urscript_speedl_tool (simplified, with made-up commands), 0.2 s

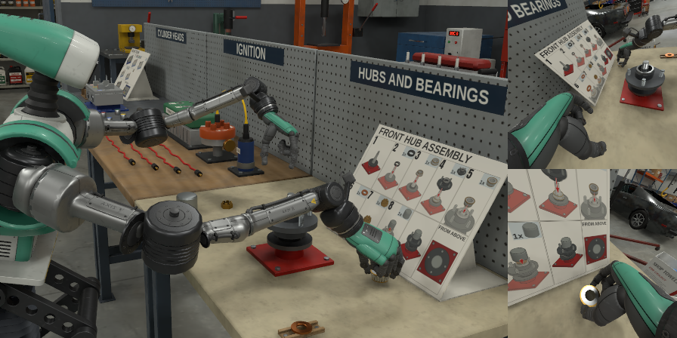R 274 544 1094, 16 93 34, 91 0 -42, 23, tips 15 19 124, 15 70 125, 6 44 63, -10 41 57, -21 41 52. L 70 414 1464, -14 94 -30, -92 -1 40, 40, tips 15 -9 125, 15 -84 125, 6 -44 75, -10 -40 66, -22 -39 60. Base. Camera 572, 0 28 96, 100 -1 0

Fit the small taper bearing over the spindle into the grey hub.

right: speedl(in_tool([0.065, -0.058, -0.138, 0.03, 0.00, -0.08]), a=5)
right: rq_move(234)
right: set_thumb([0.000, 0.000, 0.000])
right: set_index([0.000, 0.000, 0.000])
right: set_middle([0.000, 0.000, 0.000])
right: set_ring([0.000, 0.000, 0.000])
right: set_little([-0.002, 0.004, -0.005])
left: speedl(in_tool([0.000, 0.000, 0.000, 0.00, 0.00, 0.00]), a=5)
left: rq_move(149)
left: set_thumb([0.000, 0.000, 0.000])
left: set_index([0.000, 0.000, 0.000])
left: set_middle([0.000, 0.000, 0.000])
left: set_ring([0.000, 0.000, 0.000])
left: set_little([0.000, 0.000, 0.000])
set_base([0.000, 0.000, 0.00])
